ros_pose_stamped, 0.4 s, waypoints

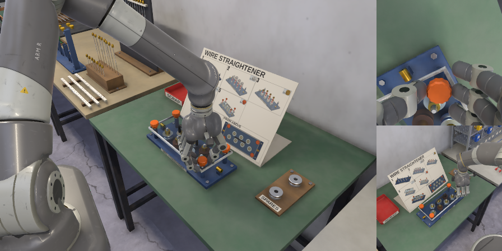R 503 159 94, 0 0 -100, -94 35 0, 30, tips 0 -27 176, 30 24 178, 0 25 179, -30 24 178. Base. Camera 161 -420 725, 37 71 -60, 88 -48 -4
pose: {position: {x: 0.5029, y: 0.1587, z: 0.0944}, orientation: {x: 0.569, y: -0.822, z: 0.000, w: 0.000}}
gripper: {position: 0.0296}
thumb: {thumb_x: 0.0000, thumb_y: -0.0275, thumb_z: 0.1765}
index: {index_x: 0.0303, index_y: 0.0237, index_z: 0.1779}
middle: {middle_x: 0.0000, middle_y: 0.0254, middle_z: 0.1786}
ring: {ring_x: -0.0303, ring_y: 0.0245, ring_z: 0.1778}
base: {forward: 0.0000, left: 0.0000, turn_left: 0.000}

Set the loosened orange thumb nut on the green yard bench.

pose: {position: {x: 0.5031, y: 0.1590, z: 0.0942}, orientation: {x: 0.681, y: -0.733, z: 0.000, w: 0.000}}
gripper: {position: 0.0123}
thumb: {thumb_x: 0.0000, thumb_y: -0.0155, thumb_z: 0.1725}
index: {index_x: 0.0303, index_y: 0.0178, index_z: 0.1763}
middle: {middle_x: 0.0000, middle_y: 0.0169, middle_z: 0.1764}
ring: {ring_x: -0.0303, ring_y: 0.0190, ring_z: 0.1762}
